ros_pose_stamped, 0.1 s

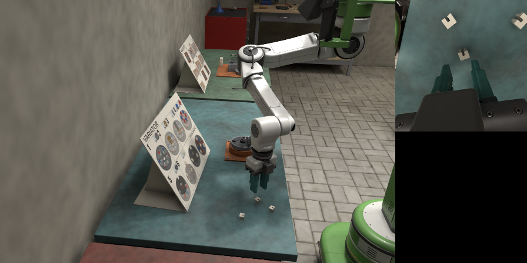R 623 413 62, 0 -1 -100, 77 63 -1, 32. Base. Camera 689 1459 799, 13 -88 -46, -99 -15 1
pose: {position: {x: 0.6233, y: 0.4133, z: 0.0620}, orientation: {x: 0.428, y: 0.904, z: -0.003, w: 0.001}}
gripper: {position: 0.0324}
base: {forward: 0.0000, left: 0.0000, turn_left: 0.000}

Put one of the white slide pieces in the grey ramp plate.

pose: {position: {x: 0.6218, y: 0.4239, z: 0.0539}, orientation: {x: 0.384, y: 0.923, z: -0.002, w: 0.001}}
base: {forward: 0.0001, left: 0.0000, turn_left: 0.000}
